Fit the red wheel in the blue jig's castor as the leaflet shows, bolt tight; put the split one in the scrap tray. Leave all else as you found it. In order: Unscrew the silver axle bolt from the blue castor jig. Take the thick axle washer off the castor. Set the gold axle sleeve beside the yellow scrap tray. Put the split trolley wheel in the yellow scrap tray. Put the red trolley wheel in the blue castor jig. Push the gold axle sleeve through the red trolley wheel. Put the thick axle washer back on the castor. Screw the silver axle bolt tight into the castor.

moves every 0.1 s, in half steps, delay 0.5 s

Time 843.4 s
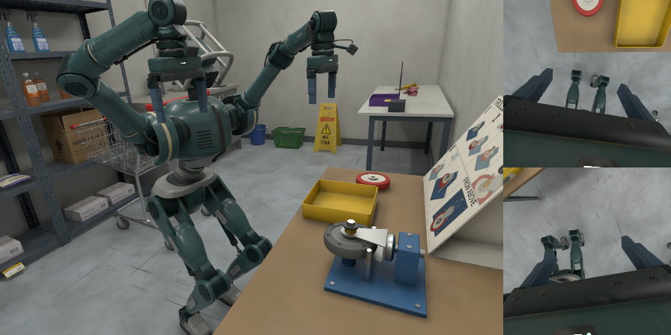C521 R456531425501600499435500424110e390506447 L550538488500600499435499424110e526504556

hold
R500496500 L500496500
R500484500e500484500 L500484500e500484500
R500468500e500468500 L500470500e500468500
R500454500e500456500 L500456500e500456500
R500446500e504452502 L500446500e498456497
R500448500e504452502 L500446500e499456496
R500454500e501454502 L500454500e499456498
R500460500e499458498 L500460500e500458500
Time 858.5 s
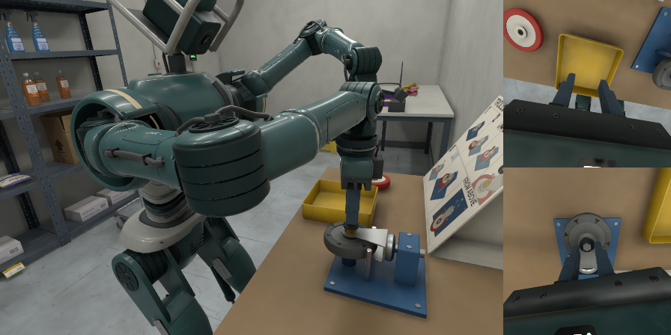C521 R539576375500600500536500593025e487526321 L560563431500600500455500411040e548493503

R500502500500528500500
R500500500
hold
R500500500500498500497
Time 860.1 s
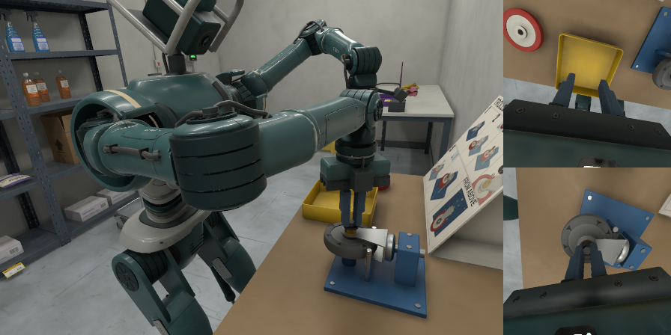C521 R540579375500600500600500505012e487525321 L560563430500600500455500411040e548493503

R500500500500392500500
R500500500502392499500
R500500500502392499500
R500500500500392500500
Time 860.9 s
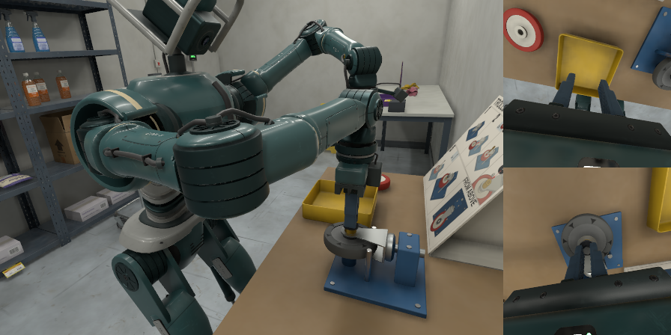C521 R539579375500600500535501594012e488527321 L560563430500600500455500411040e548493503

R500500500502392499500
R500500500502392499500
R500500500500392500500e500500500
R500500500500394500500
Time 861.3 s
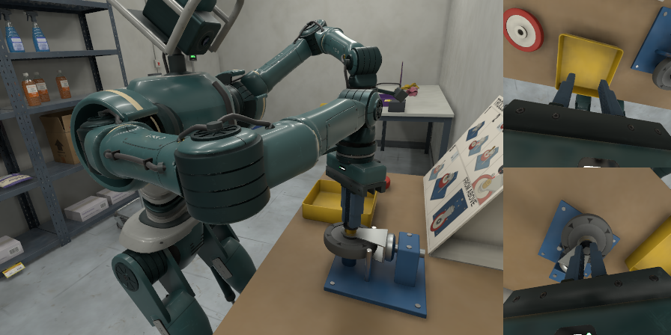C521 R539579375500600499460501592012e488528321 L560563430500600500455500411040e548493503

R500500500500392500500
R500500500500392500500
R500500500500394500500
R500500500500392500500
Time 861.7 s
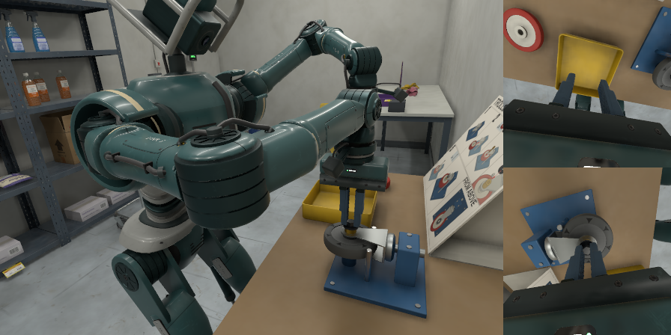C521 R539579375501600499411501546012e488529321 L560563430500600500455500411040e548493503

R500500500500392500500
R500500500500392500500
R500500500500392500500e500498500
R500500500500392500500
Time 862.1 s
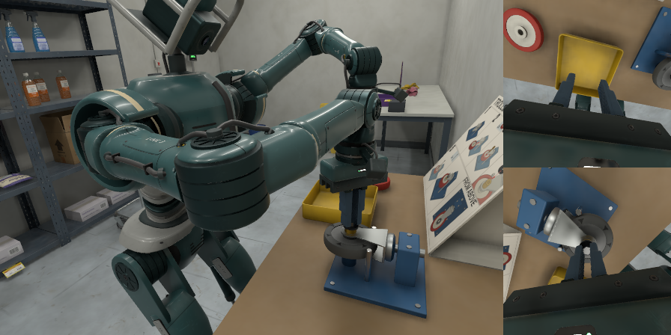C521 R539579375501600499407500463012e488530321 L560563430500600500455500411040e548493503

R500500500500392500500
R500500500500416500500
R500500500500458500500
hold
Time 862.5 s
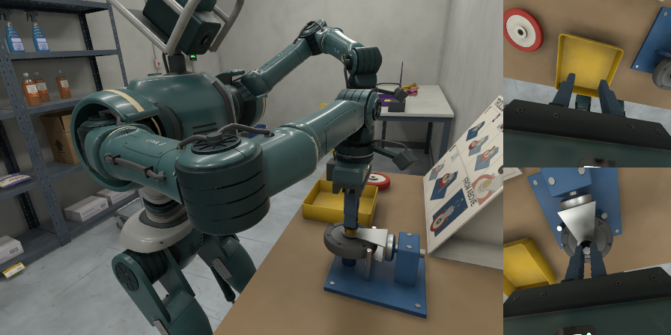C521 R539579375501600500460500408012e488531321 L560563430500600500455500411040e548493503

hold
R500500500500500500510
hold
hold
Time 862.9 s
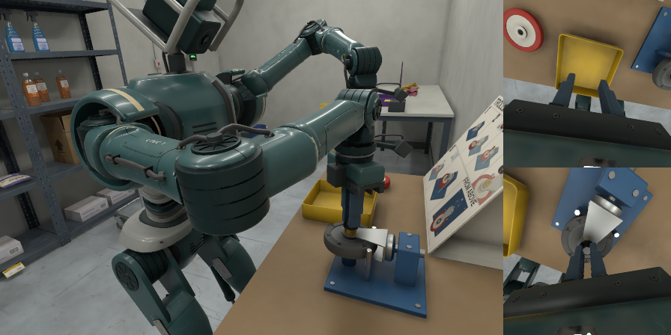C521 R539579375501600500530500405012e487531321 L560563430500600500455500411040e548493503

hold
R500500500500508500500
R500500500500548500500
R500500500500592500500
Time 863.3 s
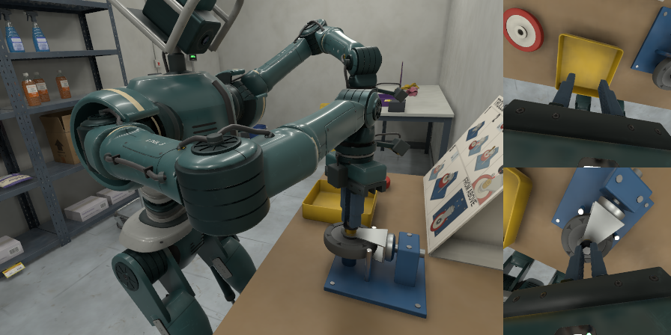C521 R539579375501600500535500406017e487531321 L560563430500600500455500411040e548493503

R502500499500616500500
R502500499500620500500
R500500500500622500500e501492502
R500500500500622500500
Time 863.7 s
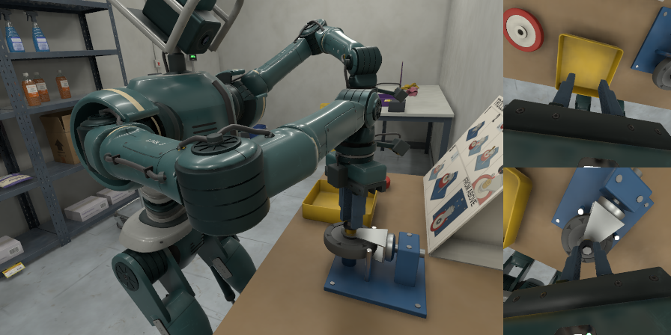C521 R539579375501600500533500406022e487531321 L560563430500600500455500411040e548493503

R500500500500624500500
R500502500500622500500
R500500500500620500500
R500500500500622500500e501494502
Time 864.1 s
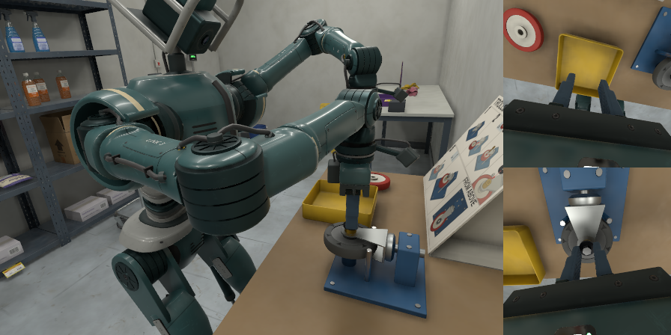C521 R540579375501600499461500408022e488531321 L560563430500600500455500411040e548493503

R500500500500622500500
R500500500500622500500
R500500500500622500500
R500500500500622500500e501492502
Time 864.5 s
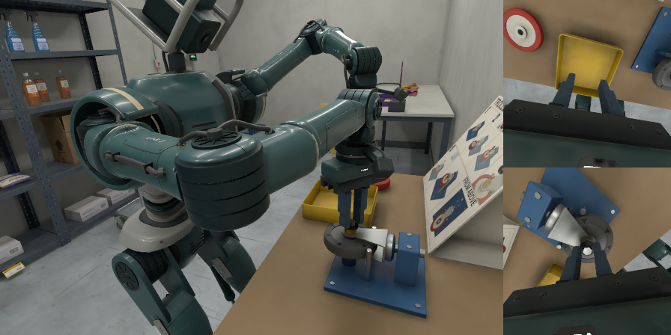C521 R540579375501600499404500471022e488530321 L560563430500600500455500411040e548492502

R500500500500622500500
R500498500500622500500
R500500500500622500500
R500500500500622500500
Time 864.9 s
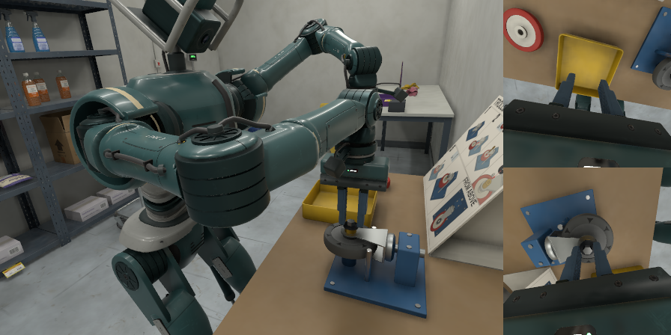C521 R540579375500600499416501554022e488529321 L560563430500600500455500411040e548492502

R500500500498620501500e497488500
R500500500498620501500
R501500502500622500500
R500498503500622500500
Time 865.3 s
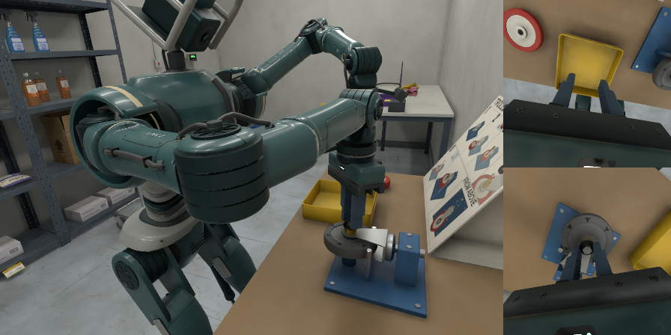C521 R540579375500600500488500599022e488528321 L560563430500600500455500411040e548492502

R500500500500622500500
R500500500500614500478
R500500500500574500500
hold
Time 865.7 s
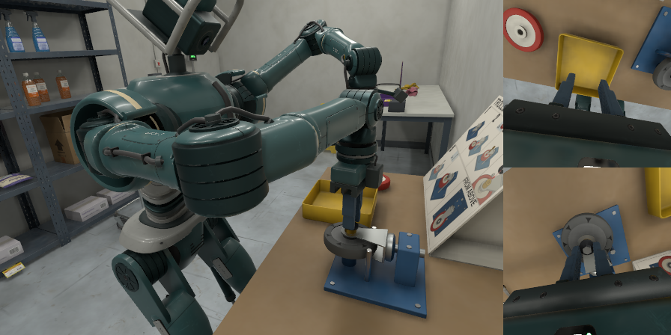C521 R540579375500600499568501573022e487526321 L560563431500600500455500411040e548493503

R502500499500504500500
R502500499500492500500
R502500499500452500500
R502500499500408500500
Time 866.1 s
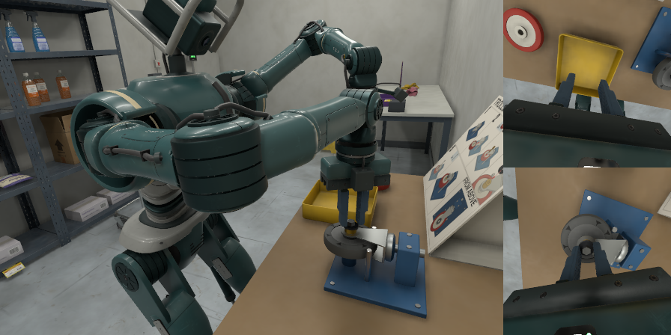C521 R540579375500600500600500496018e487525321 L560563430500600500455500411040e548493503

R502500499500382500500
R502500499500376500500
R502500499500376500500
R502500499502378499500e500498500
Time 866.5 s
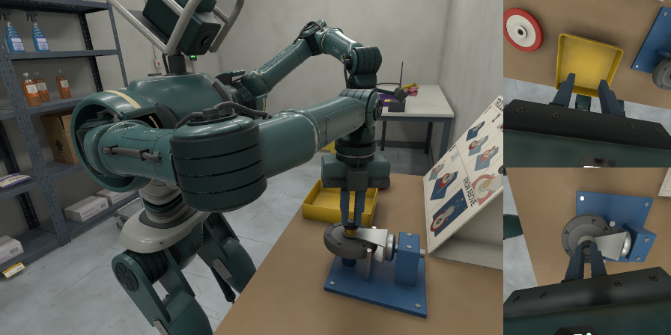C521 R540579375500600500599500485012e487525321 L560563431500600500455500411040e548493503

R502500499502376499500
R502500499502376499500
R502500499500376500500
R503500500502376499500
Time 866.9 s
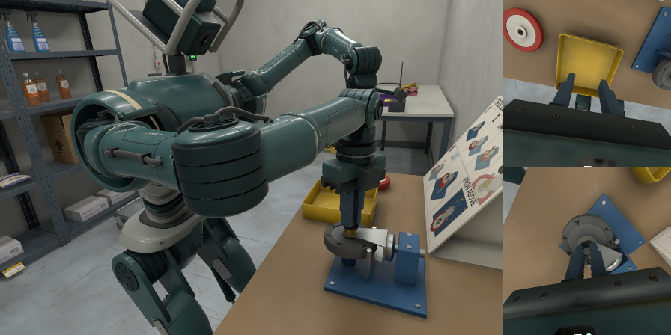C521 R539579375500600500583500556012e487526321 L560563431500600500455500411040e548493503

R503500500502376499500
R503500500502378499500
R503500500502378499500
R503500500502380499500
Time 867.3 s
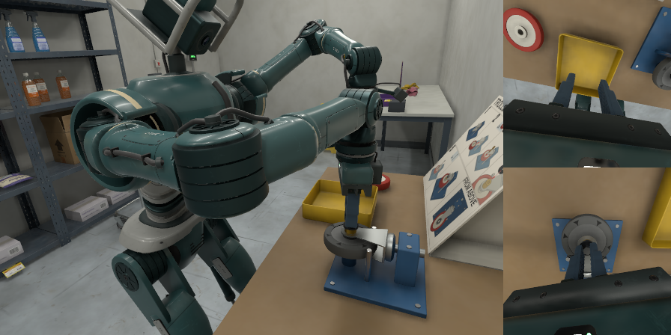C521 R539579375500600500511500599012e487527321 L560563431500600500455500411040e548493503

R503500500502378499500
R501500502502378499500
R501500502502376499500
R501500502502380499500
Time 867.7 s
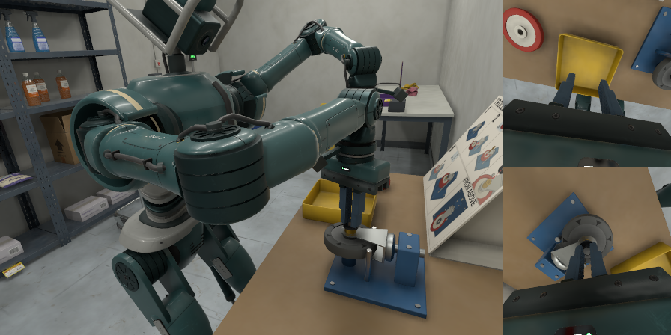C521 R539579375500600499430500571012e488528321 L560563430500600500455500411040e548493503

R501500502500378500500e500498500
R500500500500378500500
R500500500502378499500
R500500500500378500500
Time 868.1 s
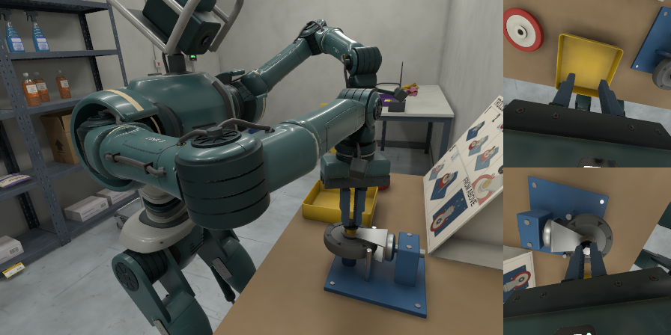C521 R539579375500600499400500492012e488530321 L560563430500600500455500411040e548493503

R500500500500378500500
R500500500500386500500
R500500500500428500500
R500500500500470500500
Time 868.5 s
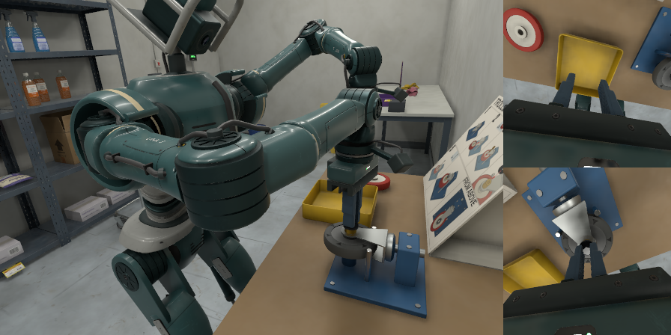C521 R540579375501600499442500419012e488530321 L560563430500600500455500411040e548493503

hold
hold
R500500500500502500510
hold
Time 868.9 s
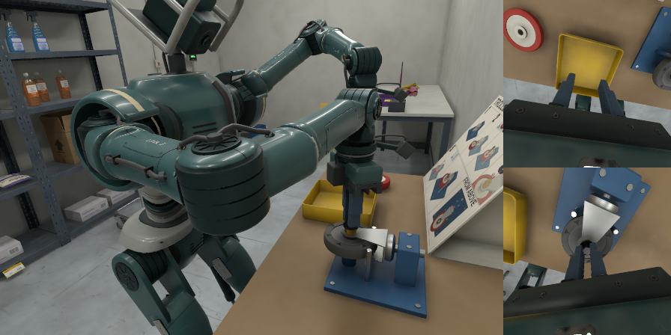C521 R540579375501600500523500403012e488531321 L560563431500600500455500411040e548493503

hold
hold
R500500500500508500500
R500500500500548500500
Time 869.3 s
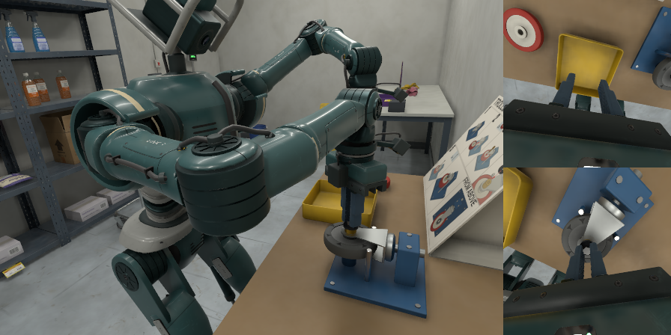C521 R540579375501600500536500407012e488531321 L560563430500600500455500411040e548493503

R500500500500592500500
R500500500500616500500
R500500500500622500500e501492502
R500500500500622500500
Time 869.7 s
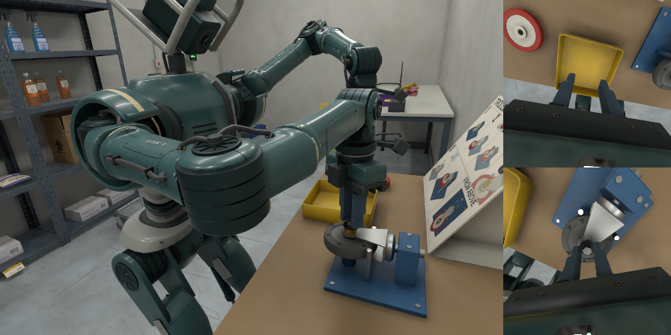C521 R540579375501600500535500406022e488531321 L560563430500600500455500411040e548493503

R500500500500622500500
R500500500500620500500
R500500500500624500500
R500500500500622500500
